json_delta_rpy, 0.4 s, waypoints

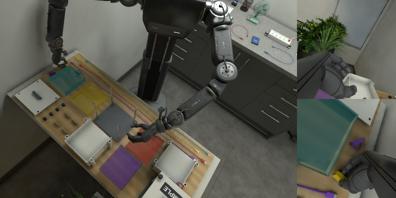R 178 -605 34, -38 33 -86, 61 -61 -50, 6, tips 13 30 104, 19 48 105, 5 49 105, -8 34 50, -18 33 44. L 634 -78 261, -16 -89 -42, -98 18 0, 28, tips 13 -19 104, 20 -59 105, 5 -60 105, -9 -34 55, -18 -33 50. Base. Camera 912 -64 1010, -52 4 -85, -15 98 14

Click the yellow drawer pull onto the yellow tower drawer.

{"right": {"position": {"x": 2.3, "y": 4.5, "z": 25.9}, "rotation": {"roll": -0.4, "pitch": -0.5, "yaw": 3.6}, "grip": 0.00, "thumb": {"thumb_x": 1.1, "thumb_y": 9.8, "thumb_z": -3.8}, "index": {"index_x": -0.4, "index_y": -4.5, "index_z": -2.0}, "middle": {"middle_x": -0.2, "middle_y": -4.6, "middle_z": -2.2}, "ring": {"ring_x": 0.0, "ring_y": 1.0, "ring_z": -1.7}, "little": {"little_x": 0.1, "little_y": 0.8, "little_z": -0.9}}, "left": {"rotation": {"roll": -0.1, "pitch": 0.0, "yaw": 0.0}, "thumb": {"thumb_x": 0.1, "thumb_y": 0.2, "thumb_z": 0.0}, "index": {"index_x": 0.3, "index_y": -0.7, "index_z": 0.5}, "middle": {"middle_x": 0.0, "middle_y": -0.9, "middle_z": 0.0}, "ring": {"ring_x": 0.0, "ring_y": -0.1, "ring_z": -0.4}, "little": {"little_x": 0.6, "little_y": -0.3, "little_z": -0.6}}}
